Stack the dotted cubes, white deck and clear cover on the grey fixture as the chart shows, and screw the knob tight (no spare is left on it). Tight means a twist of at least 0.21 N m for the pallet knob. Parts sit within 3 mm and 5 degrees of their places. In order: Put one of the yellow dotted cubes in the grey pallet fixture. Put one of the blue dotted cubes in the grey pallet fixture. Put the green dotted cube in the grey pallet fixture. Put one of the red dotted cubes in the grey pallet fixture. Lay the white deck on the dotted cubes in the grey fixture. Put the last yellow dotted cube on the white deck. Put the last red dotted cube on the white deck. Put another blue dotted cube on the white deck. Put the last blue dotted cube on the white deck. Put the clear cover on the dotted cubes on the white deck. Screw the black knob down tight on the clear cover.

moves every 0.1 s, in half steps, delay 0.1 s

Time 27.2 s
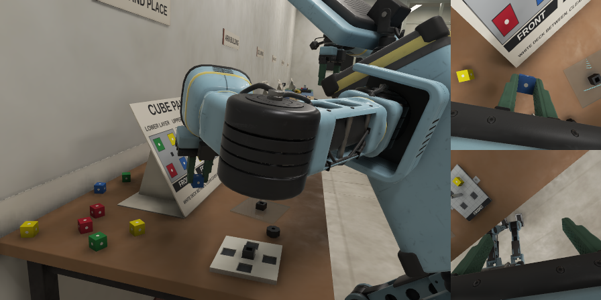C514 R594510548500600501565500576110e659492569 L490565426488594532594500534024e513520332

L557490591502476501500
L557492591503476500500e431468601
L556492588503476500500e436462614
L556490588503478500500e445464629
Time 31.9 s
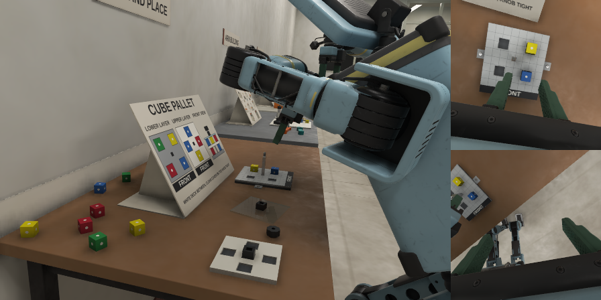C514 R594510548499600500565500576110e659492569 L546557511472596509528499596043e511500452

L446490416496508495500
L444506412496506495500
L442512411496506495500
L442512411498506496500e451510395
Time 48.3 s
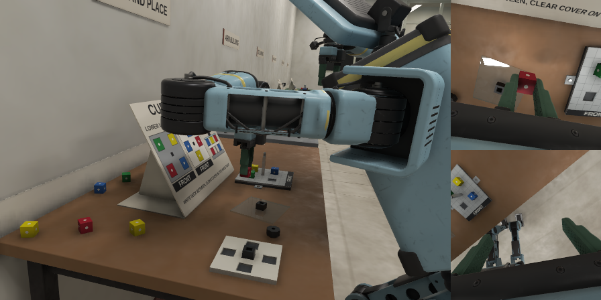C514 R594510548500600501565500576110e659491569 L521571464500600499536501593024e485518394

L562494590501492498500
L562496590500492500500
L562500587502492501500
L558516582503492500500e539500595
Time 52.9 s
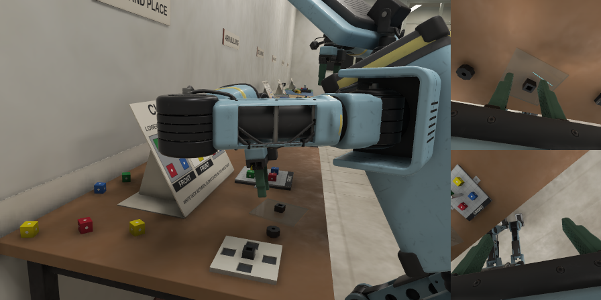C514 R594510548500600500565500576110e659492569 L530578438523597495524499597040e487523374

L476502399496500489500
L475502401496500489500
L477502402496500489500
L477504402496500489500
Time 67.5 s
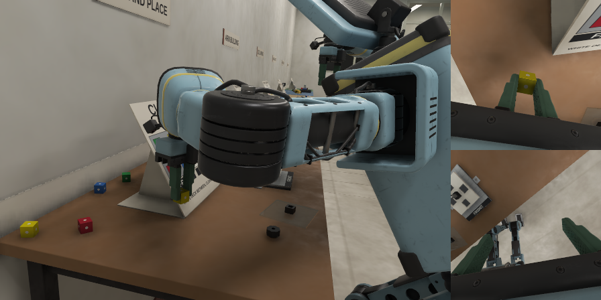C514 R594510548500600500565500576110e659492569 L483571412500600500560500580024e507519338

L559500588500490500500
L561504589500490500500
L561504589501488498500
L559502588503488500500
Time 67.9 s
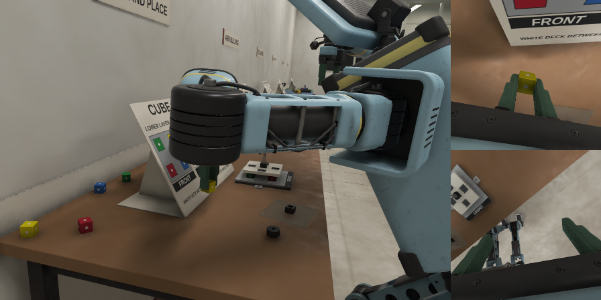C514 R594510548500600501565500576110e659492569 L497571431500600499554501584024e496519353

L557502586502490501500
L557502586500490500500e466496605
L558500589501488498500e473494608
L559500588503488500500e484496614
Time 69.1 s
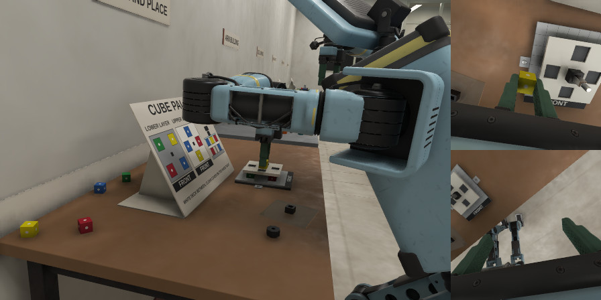C514 R594510548500600501565500576110e659492569 L536572489500600499531501595024e490518424

L554502578503490500500
L542502560503492500500
L527500541e525494537
L513500520502498501500
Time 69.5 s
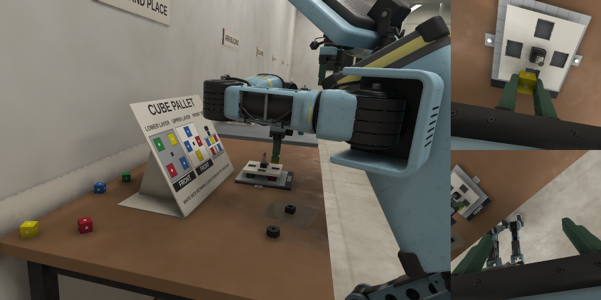C514 R594510548500600501565500576110e659492569 L546572504500600499524500597024e500519442

hold
hold
hold
hold
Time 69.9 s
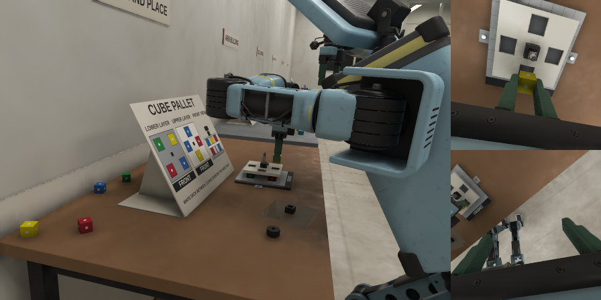C514 R594510548500600501565500576110e659492569 L547573506500600500524500597024e502518445

hold
L497514500
L497526500500502500500
L497526500
L498518499
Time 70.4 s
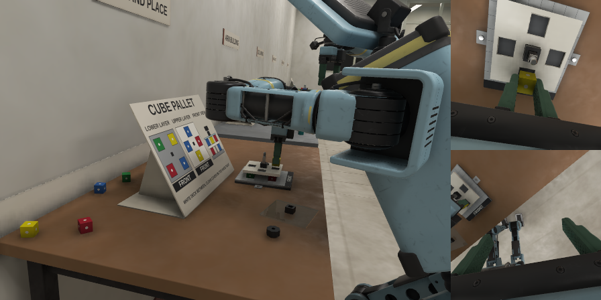C514 R594510548500600501565500576110e659492569 L547576506500600500524500597024e501519445

L500514500
L500514500
L500510500
L500506500500500500514
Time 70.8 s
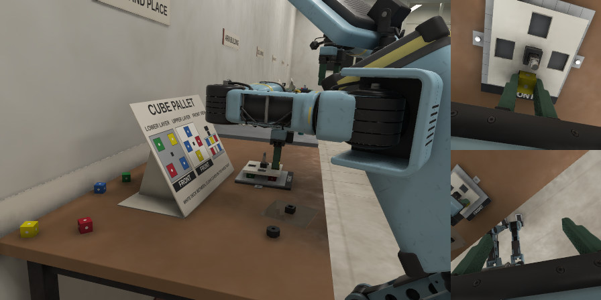C514 R594510548500600500565500576110e659492569 L547579506500600500524500597024e501521445

L500504500500500500510
hold
hold
hold
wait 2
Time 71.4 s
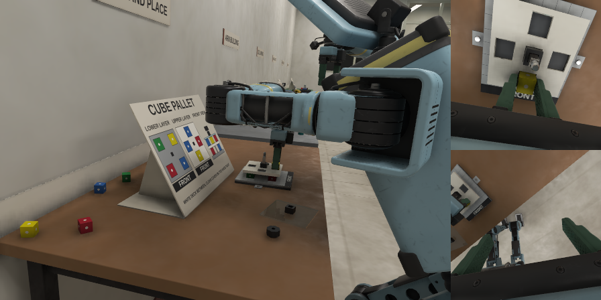C514 R594510548500600501565500576110e659492569 L547580506500600500524500597034e501522445

hold
hold
hold
L500476500500500500509
L496454495
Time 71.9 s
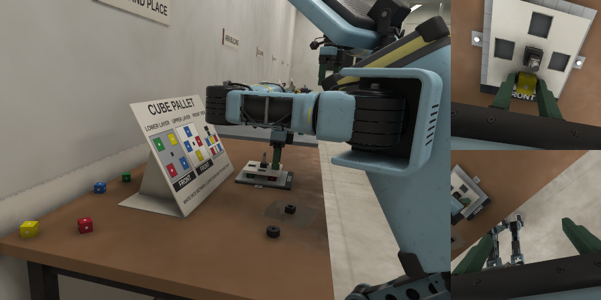C514 R594510548500600500565500576110e659492569 L547579506500600500524500597034e501522445

L482450471500506500500
L462458444498510499500
L448476426498512499500e455484423
L443492416500512500500e455492411
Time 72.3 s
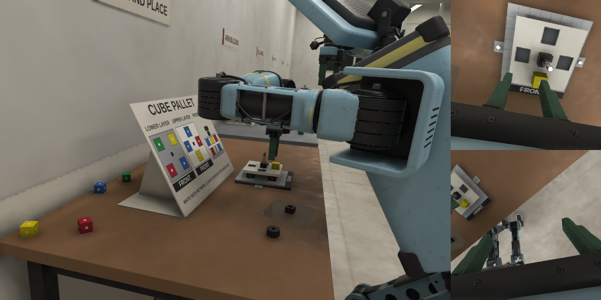C514 R594510548500600500565500576110e659492569 L541569497500600500529500596043e497517438

L443500414500510500500e460498404
L443502414498510499500
L440502414498510499500
L441500412497510500500
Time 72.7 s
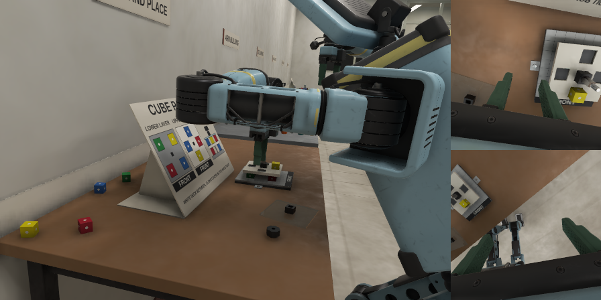C514 R594510548499600500565500576110e659491569 L528569478500600501537499593043e488517417

L443500414497512500500
L443502414497512500500
L443500414500510500500e504498385
L443500414500510500500e513498387
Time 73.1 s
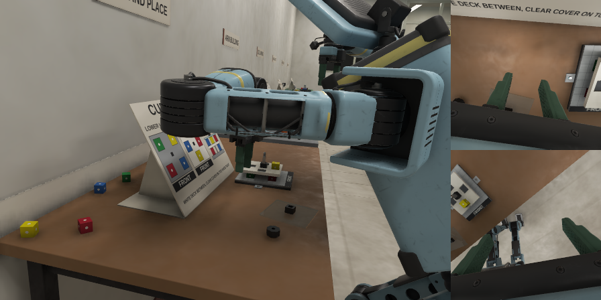C514 R594510548500600500565500576110e659492569 L515569459500600500545500589043e485518392

L443500414497510500500e521500393
L440500414497510500500
L440500414500512500500
L443502414498512499500
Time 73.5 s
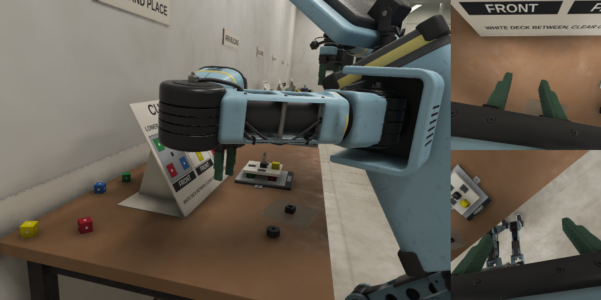C514 R594510548499600500565500576110e659491569 L502569440500600500552500585043e489518367

L443500414497510500500
L443500414499510502500
L441500412500510500500
L440500414498512499500
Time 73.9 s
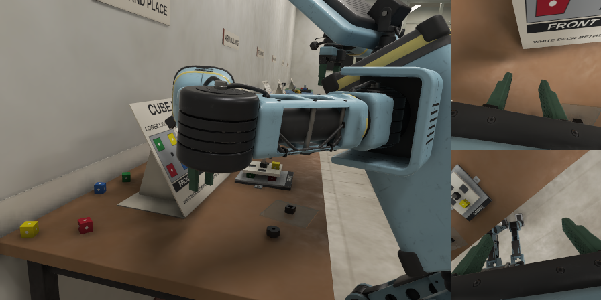C514 R594510548500600500565500576110e659491569 L489569421500600500559500581043e499519347

L434502422497512500500
L425502430499512502500
L416500446500512500500
L407500460500512500500
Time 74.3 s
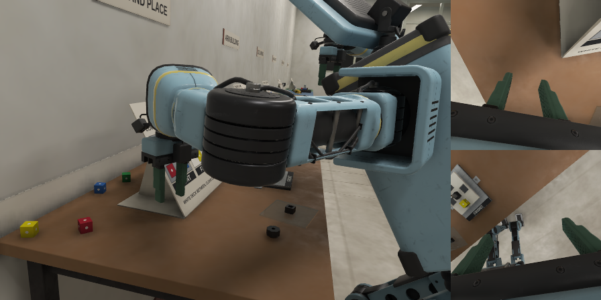C514 R594510548500600500565500576110e659491569 L474569404500600500566500575043e508519336

L402500481499512502500
L398500498499512502500
Re498500499 L398500513499512502500e452500559
L399504521499512502500e451498568
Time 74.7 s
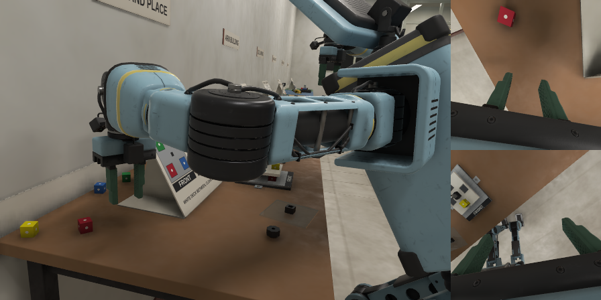C514 R594510548500600501565500576110e659491569 L452570400501600500573499569043e503519342

L407518523499512502500e453502572
L421538521499512502500e464510563
L449544514499510502500e476508545
L478540509499508502500
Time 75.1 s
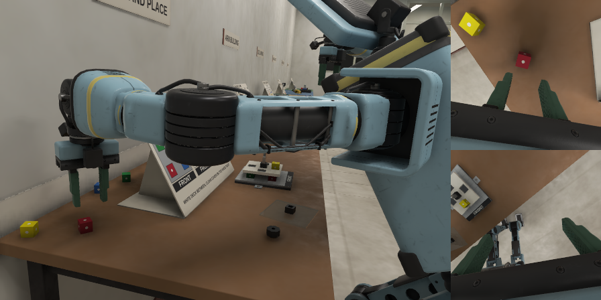C514 R594510548500600501565500576110e659491569 L433576404501600500579499562043e494520356

L494522505
hold
L500502503
hold
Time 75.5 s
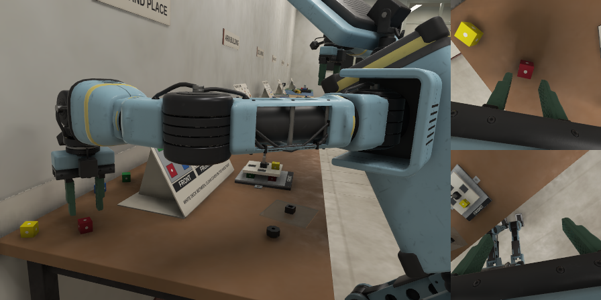C514 R594510548500600501565500576110e659492569 L431580405501600500580500560043e492521359

L500500500
hold
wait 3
L496518502502502501500
L492538504
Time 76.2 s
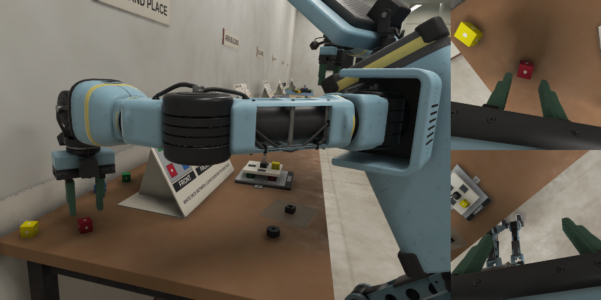C514 R594510548500600501565500576110e659492569 L431580405500600500580500560043e492521359

L493544502
L496538502
L499522502
L500506500
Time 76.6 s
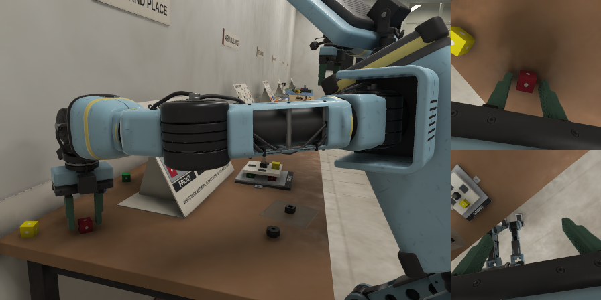C514 R594510548500600500565500576110e659492569 L430589405500600500581500559043e492524361

hold
L500500500500500500460
L500500500500500500460
L500500500500500500461
hold
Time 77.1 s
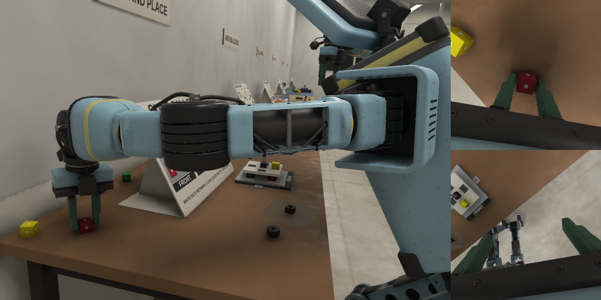C514 R594510548500600501565500576110e659492569 L430589405500600500581500559025e492524361

hold
hold
L500474500
L506450499500502500500
L536438492500506500500
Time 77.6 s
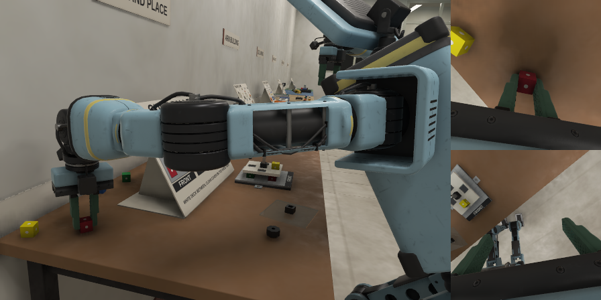C514 R594510548500600500565500576110e659492569 L430587405500600500581500559024e492524361

L566440485500512500500
L589450479500514500500
L599462479500512497500
L603468483500512497500
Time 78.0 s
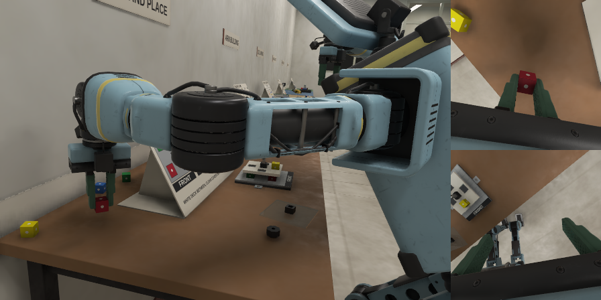C514 R594510548500600500565500576110e659492569 L443574403499600500585501553024e498520349

L604470491500514497500
L602470507500516497500
L599472528500516497500
L591476552500514500500
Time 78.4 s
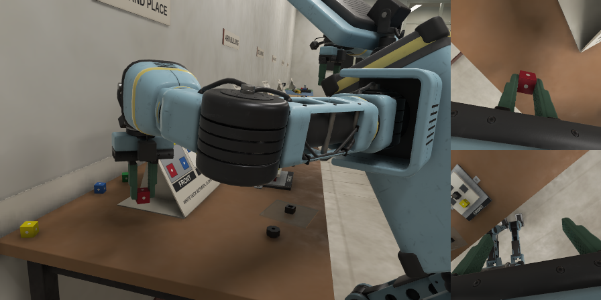C514 R594510548500600500565500576110e659492569 L465567401499600500590501543024e507519337

L581480572500514500500
L567486586501516498500e457494550
L559488595500514497500e448490566
L555488597501514498500e446488577
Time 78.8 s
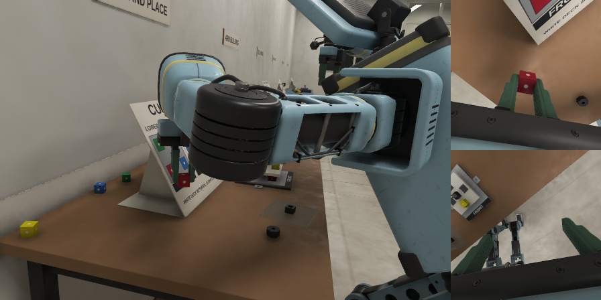C514 R594509548500600501565500576110e659491569 L483562416499600500594501533024e503518342

L553490596500514500500e449490587
L553490596500512500500e453488592
L552488597501512498500
L553488598501514498500
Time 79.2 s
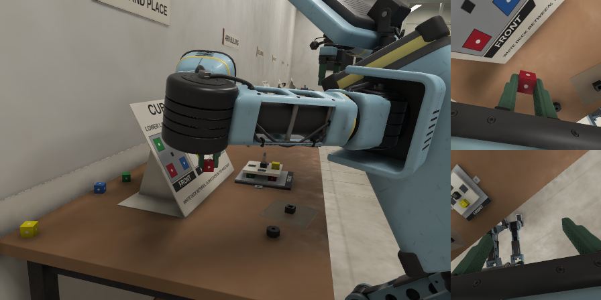C514 R594510548500600501565500576110e659491569 L495560437500600500597500523024e491515361

L553490596500514500500
L553490596502512501500
L553490596503512500500e491484608
L553488596501514498500
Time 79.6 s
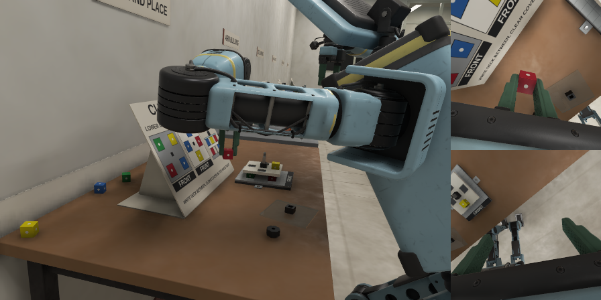C514 R594510548500600501565500576110e659491569 L507557458500600500599500513024e485514386

L552488597500514500500
L553490596502514501500
L553490596502512501500
L551488594500512500500e531486604
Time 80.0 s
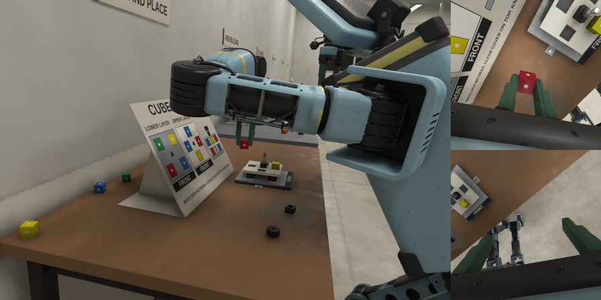C514 R594510548500600501565500576110e659491569 L519555479500600500600500503024e487511411

L551488594500514500500e539484600
L553488596502514501500e544482594
L551494594502512501500
L548514589500514500500
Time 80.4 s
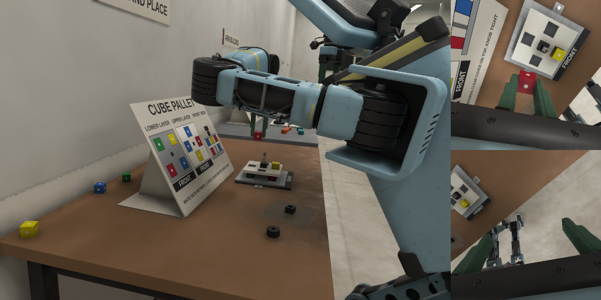C514 R594509548500600501565500576110e659491569 L530552501500600499600500493024e496507434

L542536580501518498500
L527568551503516500500
L510590523502514501500
L500580507502510501500e501540506
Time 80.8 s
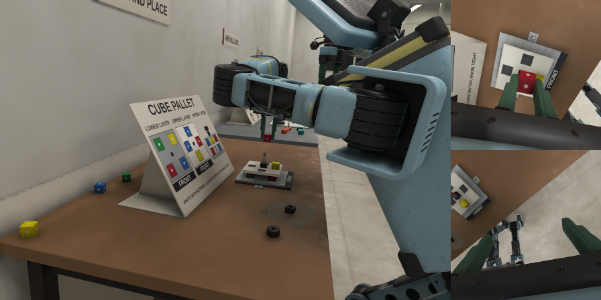C514 R594510548500600500565500576110e659491569 L539560517500600499598500481024e506512449

L499554502500506500500e498522499
L500526500500504500500
L500508500
hold
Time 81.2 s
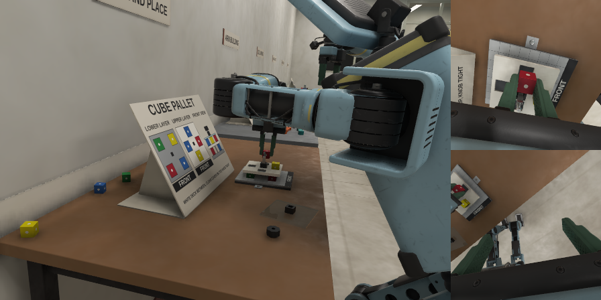C514 R594510548500600501565500576110e659491569 L540573518500600500597500476024e506518450

hold
L498512499
L497524498
L497524498
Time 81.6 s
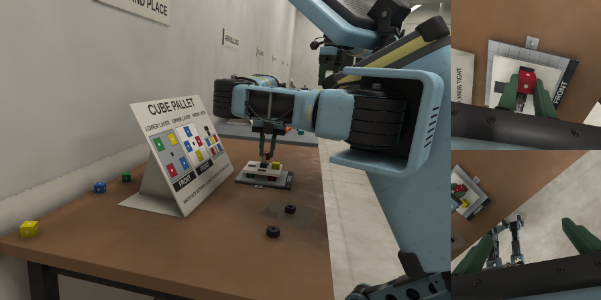C514 R594510548500600501565500576110e659491569 L540575518500600500597500476024e506518450

L498516499
L500512500
L502512501
L502510501
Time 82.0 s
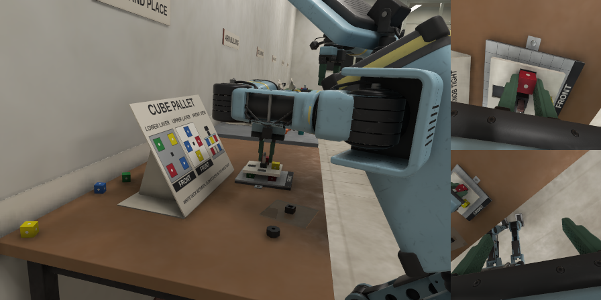C514 R594510548500600501565500576110e659491569 L539579518500600500597500476024e505521449

L500508500500500500515
L500502500500500500510
hold
L500500500
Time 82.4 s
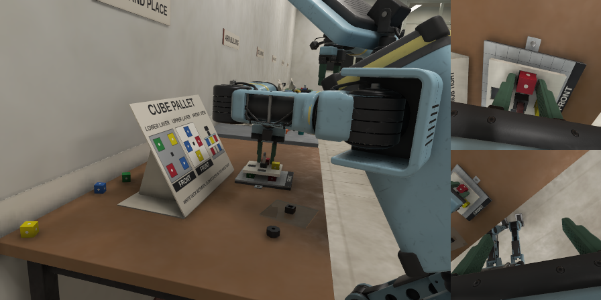C514 R594510548500600501565500576110e659491569 L539580518500600500597500476034e505522450

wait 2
L500478500500500500526
L500450497501498498540
L497426490506498499538
L490416480508498499500e479452471
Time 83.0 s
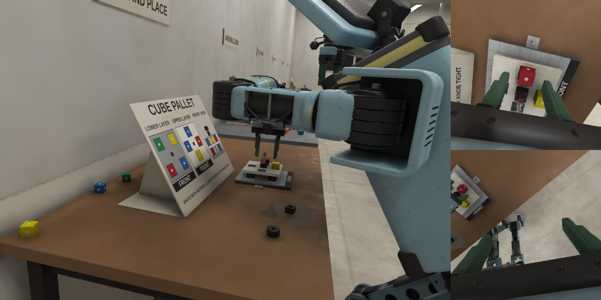C514 R594510548500600500565500576110e659491569 L539572517500600501597500477059e505519449

L475434453510496497500
L463464427511496496500
L455490413511496496500
L453504409510496497500
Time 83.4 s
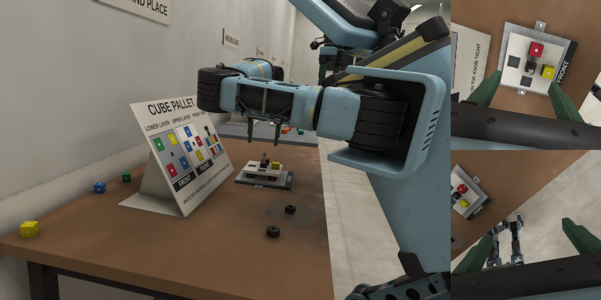C514 R594510548500600500565500576110e659491569 L533560505502600509598500479076e497513437

L453508409508496499500e458508390
L452508411508496499500
L452508408508498496500
L452510408508498496500
